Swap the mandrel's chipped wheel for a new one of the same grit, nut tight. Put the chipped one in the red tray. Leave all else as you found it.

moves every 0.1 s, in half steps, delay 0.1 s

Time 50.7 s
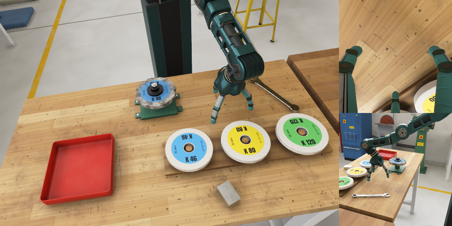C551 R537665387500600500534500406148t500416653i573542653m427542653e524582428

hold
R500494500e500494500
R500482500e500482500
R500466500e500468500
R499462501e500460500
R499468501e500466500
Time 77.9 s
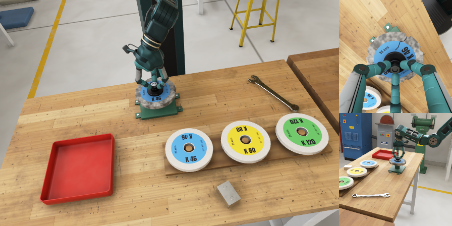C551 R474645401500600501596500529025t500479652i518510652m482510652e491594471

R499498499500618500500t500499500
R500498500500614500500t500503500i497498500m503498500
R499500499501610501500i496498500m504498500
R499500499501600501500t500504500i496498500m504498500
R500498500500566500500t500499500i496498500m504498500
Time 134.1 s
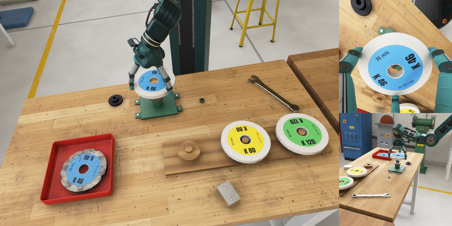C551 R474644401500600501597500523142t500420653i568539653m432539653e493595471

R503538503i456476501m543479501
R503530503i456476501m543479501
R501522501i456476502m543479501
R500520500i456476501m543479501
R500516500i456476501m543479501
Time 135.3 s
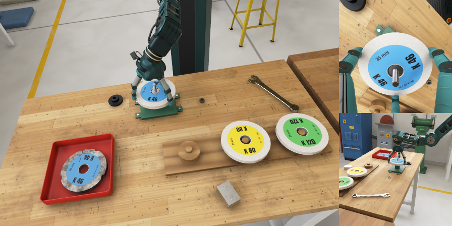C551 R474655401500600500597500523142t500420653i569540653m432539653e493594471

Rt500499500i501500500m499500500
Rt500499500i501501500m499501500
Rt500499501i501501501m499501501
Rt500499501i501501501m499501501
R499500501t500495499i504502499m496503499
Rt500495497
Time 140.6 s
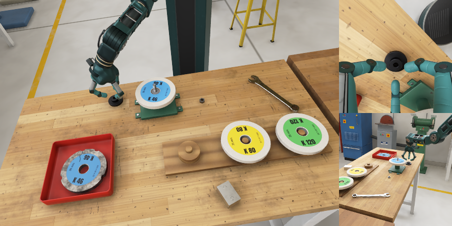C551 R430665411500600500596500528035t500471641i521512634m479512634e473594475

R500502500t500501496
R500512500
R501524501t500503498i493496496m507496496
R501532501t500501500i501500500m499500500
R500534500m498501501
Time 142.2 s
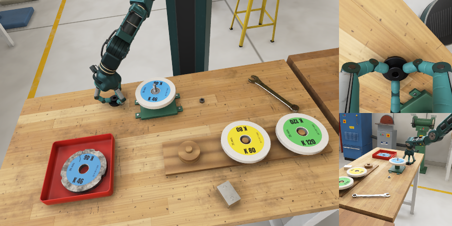C551 R430674411500600500596500528031t500477637i521512636m479512636e472592472

Ri501500500m502499500
Rt500503498i495497497m505497497
Rt500508496i490494494m509495494
Rt500507496i491495494
Ri492495495
hold
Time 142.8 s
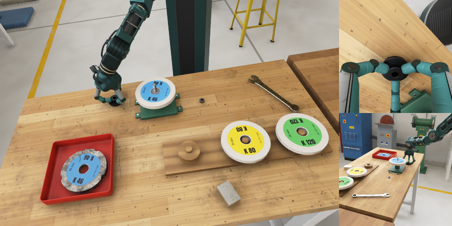C551 R430674411500600500596500528027t500477636i519511636m482510636e472592472

hold
R500486500i491495495m508495495
R500470500t500506497
R499442499i491495494m509495494
R503418500i490495494
R511402498t500507496i489494493m510494493
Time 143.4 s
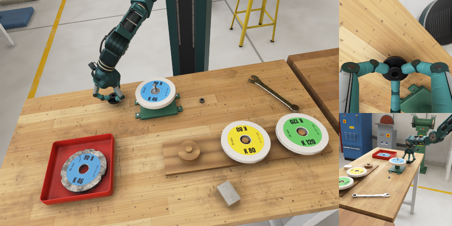C551 R430669411500600500596500528027t500477636i519511636m482510636e473594474

R524400497t500508495i488493492m511494492
R544410489m511494493
R566426485
R587450479
R598470476
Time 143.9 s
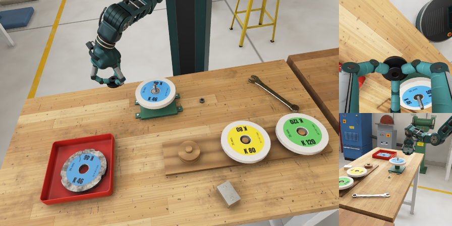C551 R441644409500600500596500528027t500477635i519511636m482510635e479596475

R603486475
R601494476
R597500478
R588500480
R566500485
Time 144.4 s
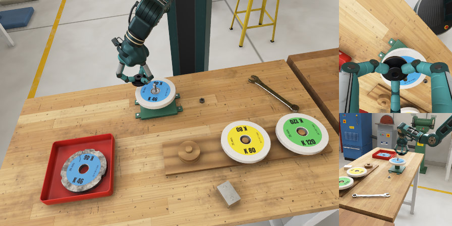C551 R466642402500600500596500528027t500477635i519511636m482510635e490595472

R541498491
R519498496
hold
hold
hold
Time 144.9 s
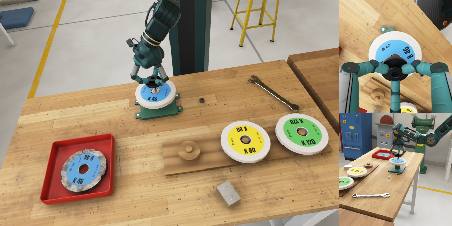C551 R474642401500600500596500528027t500477635i519511636m482510635e493594471

R500506500
R503512500
R501518501
R500518500
R499524501
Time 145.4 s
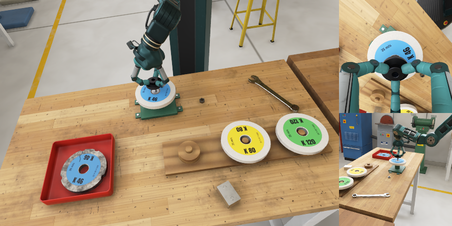C551 R474645401500600500596500528027t500477635i519511636m482510635e493595471

R500530500
R500532500
R500526500
hold
R501502501
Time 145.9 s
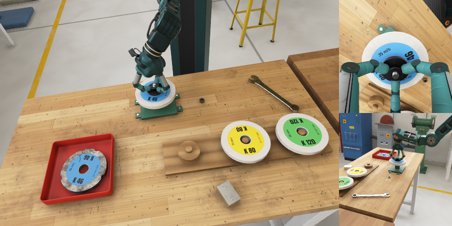C551 R474653401500600500596500528027t500477635i519511636m482510635e493595471

hold
hold
R500500500t500506497i490495494m508496495
Rt500502499i496498498m503498499
Rt500499500i501500500m499500500
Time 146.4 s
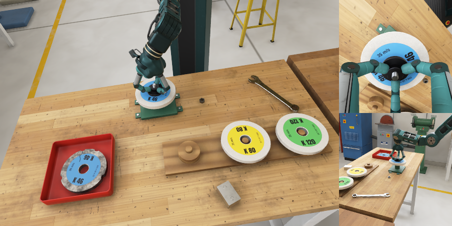C551 R474653401500600500596500528027t500477636i519511636m482510636e493595471

Rt500499500
Rt500498500i502501500m499501500
Rt500498500i502501500m498501500
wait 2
R500498500
R500488500
R500472500500498500500t500501500
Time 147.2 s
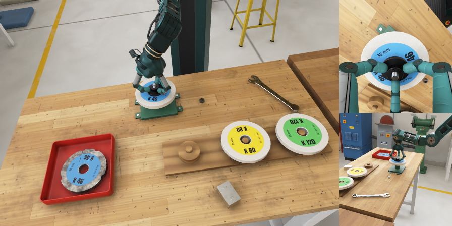C551 R474652401500600500596500528034t500474636i522513636m479512636e493595471

R510458502500494500500t500503500i497498499m503498499
R524454502500488500500i499499500m500500501
R555470503500476500500t500503499i497498498m503498498
R583488507501468501500t500500501i500500501m499501501
R600500507501464501500
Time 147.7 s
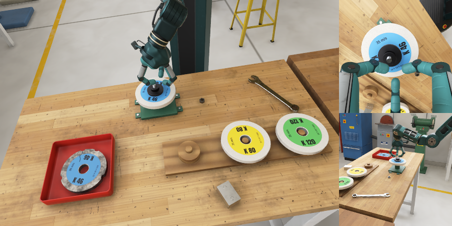C551 R485644401500600500590500543028t500477636i519511635m481511635e497597474

R602502506500462500500t500499501i501501501m498501501
R596506506500462500500
R588512506500464497500
R575522504500464497500
R564536503500462500500
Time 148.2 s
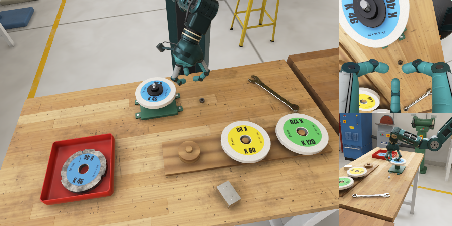C551 R508646402500600500572500570031t500476637i520512636m479512636e505599478

R551550504500462500500
R538562503499464499500
R524570502499466499500
R514574500500468500500
R506562500500474500500
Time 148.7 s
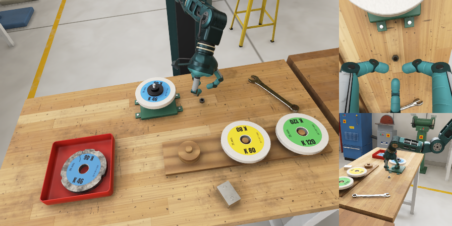C551 R517660403499600500548500587031t500476637i520512636m479512636e507600481

R500540500499484499500
R499520501499492499500
R500506500
hold
hold
hold
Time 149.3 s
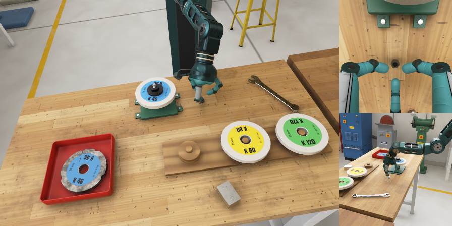C551 R518668403500600500539500592031t500476637i520512636m479512636e506601482

R500512500500504500500
R499524499500508500500
R499534499500512500500
R499538499500512500500
R500534500
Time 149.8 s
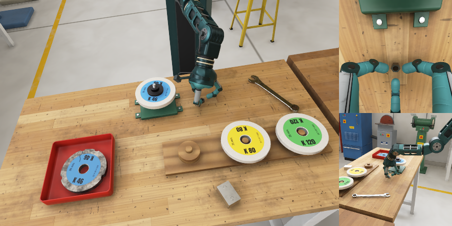C551 R517673403500600500544500590031t500476637i520512636m479512636e507600481

R500522500
R500510500
hold
hold
hold
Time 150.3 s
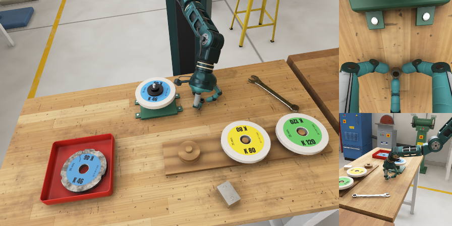C551 R517677403500600500546500589031t500477636i520512636m480512636e508599478

Rt500503500i498499500m502499500
Rt500505500i496498500m504498500
hold
Rt500504501i496498501m504498501
Ri496498501m504498501
Rt500503500i496498500m504498500
Rt500504500i496497500m504498500
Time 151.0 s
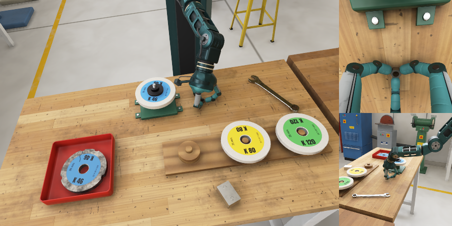C551 R517676403500600500546500589019t500483637i516509636m484509636e508599478

Rt500499500i499500500m501500500
Rt500501498i496498497m503498497
Rt500504496i493496495m507496495
R499504501t500506496i492495494m508495494
hold
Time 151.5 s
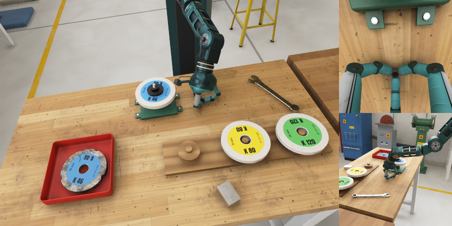C551 R517677403500600500546500589015t500484635i513508635m487508635e508599478

Rm507496496
Ri493496496
hold
R499500501
R499490501
R500474500
R499446499
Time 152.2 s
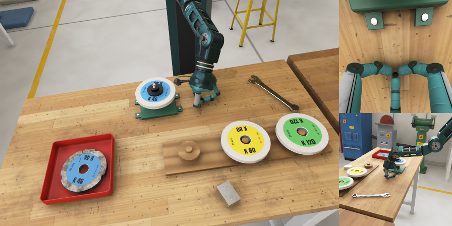C551 R517675403500600500546500589014t500484635i513508635m487508635e507599480

R497422500
R492406500500498500500
R480402499
R459410497501496499500
R436424497
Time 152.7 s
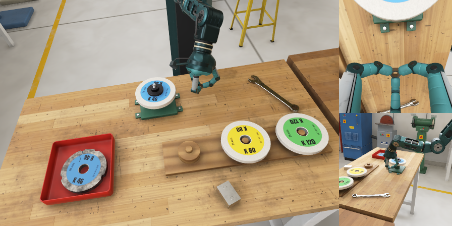C551 R514654403500600500545501589014t500484635i513508635m487508635e506601482

R415448494500498500500
R404468494501498501500
R398484494501496501500
R398494494
R401500494500498500500
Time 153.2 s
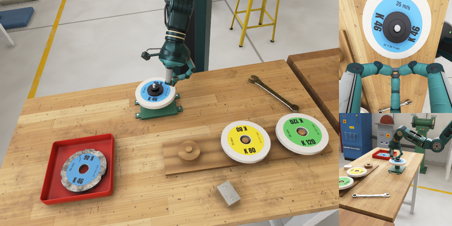C551 R489644401500600500542500591014t500484635i513508635m487508635e495602481

R411502496
R434500496
R459500497
R482498498
hold
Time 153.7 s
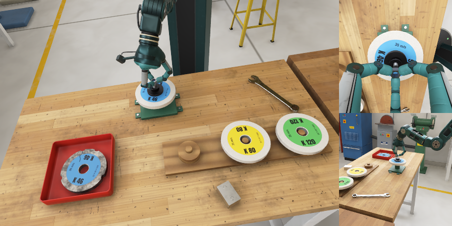C551 R474644401500600500542500591014t500484635i513508635m487508635e489601480

hold
hold
hold
R501508501
R501516501t500504498i493495495m507495495
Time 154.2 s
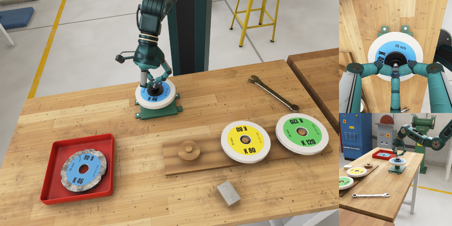C551 R474644401500600500542500591014t500484635i513508636m487508635e489601481

R501516501500498500500
R500512500
R500510500
R500510500
hold
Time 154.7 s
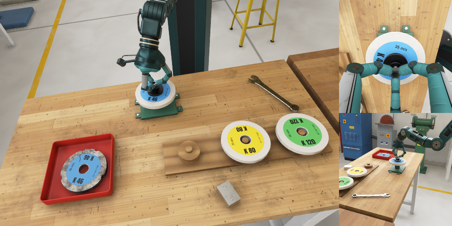C551 R474648401500600500541500591014t500484635i513508635m487508635e489601481

R500504500
R500502500
hold
R500502500500508500500
R500502500500544500500
R500502500500584500500
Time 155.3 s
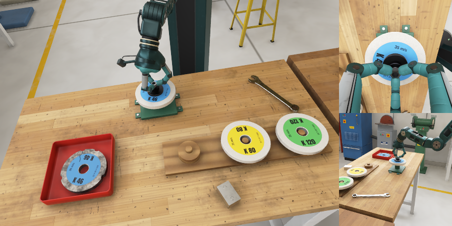C551 R474648401500600500545500589014t500484635i513508635m487508635e490601481

R500502500500606500500
R501502499500612500500
R501502499500612500500
R500502497500612500500
R500502497500612500500
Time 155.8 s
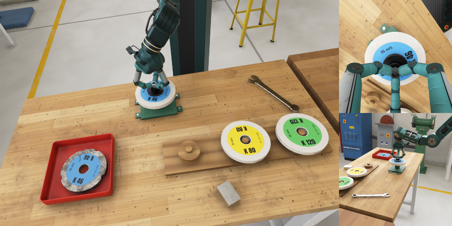C551 R474648401500600500597500526014t500484635i513508635m487508635e493595471

R500502497500610500500t500503499i495496497m505496497
R500502497500604500500t500501500i498499499m502499499
R500502497501596499500t500499500i501500500m499500500
R500502497501570499500t500499500m499501500
R500500500500534500500t500498500i502501500m498501500
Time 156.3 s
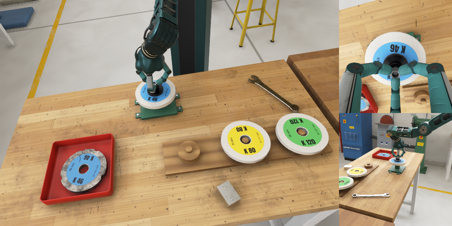C551 R474648400500600500573500431017t500483636i514508636m486508635e490573451

R500500500t500498500i502501500m498501500
R500500500500500500500t500497499i503501499m497502500
R501500499500476500500i502501500
R500500500501440499500t500498500m497501500
R500502503500414500500t500499501i501501501m498501501
